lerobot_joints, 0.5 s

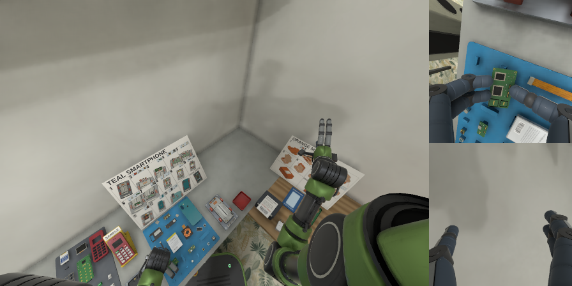R joints 40 0 138 1 -75 -19, 500 -538 1274, 87 -46 20, -3 34 94, 126, tips 0 -75 146, 12 74 147, -12 74 147. L joints -14 -40 114 -21 -66 -114, 170 197 768, -26 -21 -94, 65 68 -33, 22, tips 0 21 129, 12 -18 131, -12 -20 131. Torso joints 701. Base. Camera 110 -11 1707, 67 -9 -73, -13 -99 0
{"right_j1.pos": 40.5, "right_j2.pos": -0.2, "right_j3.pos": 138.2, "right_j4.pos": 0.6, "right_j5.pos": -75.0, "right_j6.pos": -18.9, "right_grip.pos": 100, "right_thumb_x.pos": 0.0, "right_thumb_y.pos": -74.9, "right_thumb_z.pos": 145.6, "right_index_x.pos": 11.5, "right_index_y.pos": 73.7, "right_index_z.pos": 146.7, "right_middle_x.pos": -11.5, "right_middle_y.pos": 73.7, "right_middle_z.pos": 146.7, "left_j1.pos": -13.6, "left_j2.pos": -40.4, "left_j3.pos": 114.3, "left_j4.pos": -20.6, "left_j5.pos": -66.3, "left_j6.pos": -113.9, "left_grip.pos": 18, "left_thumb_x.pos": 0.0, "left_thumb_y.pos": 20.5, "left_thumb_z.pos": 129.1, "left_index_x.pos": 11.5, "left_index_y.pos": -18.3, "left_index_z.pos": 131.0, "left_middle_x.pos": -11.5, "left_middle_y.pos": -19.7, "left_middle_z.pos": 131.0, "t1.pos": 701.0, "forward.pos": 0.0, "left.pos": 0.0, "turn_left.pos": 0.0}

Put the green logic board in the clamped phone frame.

{"right_j1.pos": 40.5, "right_j2.pos": -0.2, "right_j3.pos": 138.2, "right_j4.pos": 0.6, "right_j5.pos": -75.0, "right_j6.pos": -18.9, "right_grip.pos": 100, "right_thumb_x.pos": 0.0, "right_thumb_y.pos": -74.8, "right_thumb_z.pos": 145.6, "right_index_x.pos": 11.5, "right_index_y.pos": 73.6, "right_index_z.pos": 146.8, "right_middle_x.pos": -11.5, "right_middle_y.pos": 73.6, "right_middle_z.pos": 146.7, "left_j1.pos": -13.7, "left_j2.pos": -41.1, "left_j3.pos": 117.1, "left_j4.pos": -20.3, "left_j5.pos": -68.2, "left_j6.pos": -114.6, "left_grip.pos": 6, "left_thumb_x.pos": 0.0, "left_thumb_y.pos": 16.2, "left_thumb_z.pos": 127.6, "left_index_x.pos": 11.5, "left_index_y.pos": -15.5, "left_index_z.pos": 129.5, "left_middle_x.pos": -11.5, "left_middle_y.pos": -16.6, "left_middle_z.pos": 129.7, "t1.pos": 701.1, "forward.pos": 0.0, "left.pos": 0.0, "turn_left.pos": 0.0}
